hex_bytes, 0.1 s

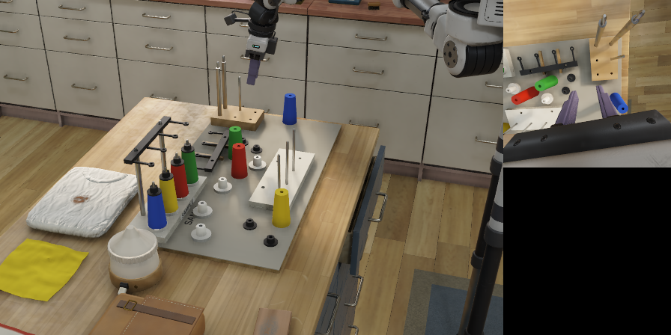R -5 721 1626, -17 98 3, 16 0 99, 34. Base. Camera 897, -1 52 85, 100 1 0

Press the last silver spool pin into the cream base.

88F8DF84C7F47F986AAFB800800800
